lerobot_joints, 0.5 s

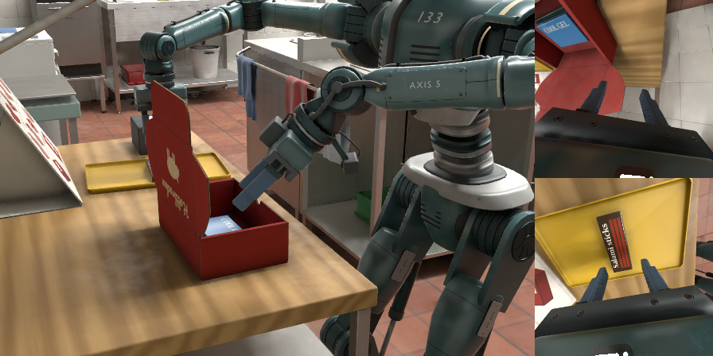R joints 98 65 -107 90 93 -80 -56, 473 -400 93, 0 0 -100, -99 17 0, 59. L joints 100 58 -106 112 74 -42 30, 542 177 173, 56 -39 -73, 55 84 -2, 58. Torso joints 425. Base. Camera 930 996 523, -43 -84 -34, -89 46 0
{"right_j1.pos": 97.6, "right_j2.pos": 65.3, "right_j3.pos": -107.3, "right_j4.pos": 90.2, "right_j5.pos": 93.3, "right_j6.pos": -79.8, "right_j7.pos": -56.1, "right_grip.pos": 53, "left_j1.pos": 100.3, "left_j2.pos": 58.0, "left_j3.pos": -105.5, "left_j4.pos": 111.7, "left_j5.pos": 73.7, "left_j6.pos": -41.7, "left_j7.pos": 29.7, "left_grip.pos": 53, "t1.pos": 424.8, "forward.pos": 0.0, "left.pos": 0.0, "turn_left.pos": 0.0}

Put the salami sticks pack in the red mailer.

{"right_j1.pos": 95.0, "right_j2.pos": 65.1, "right_j3.pos": -107.4, "right_j4.pos": 86.0, "right_j5.pos": 92.7, "right_j6.pos": -77.3, "right_j7.pos": -59.4, "right_grip.pos": 53, "left_j1.pos": 100.3, "left_j2.pos": 57.9, "left_j3.pos": -105.5, "left_j4.pos": 111.6, "left_j5.pos": 73.7, "left_j6.pos": -41.7, "left_j7.pos": 29.8, "left_grip.pos": 53, "t1.pos": 424.9, "forward.pos": -0.1, "left.pos": -0.1, "turn_left.pos": 0.0}
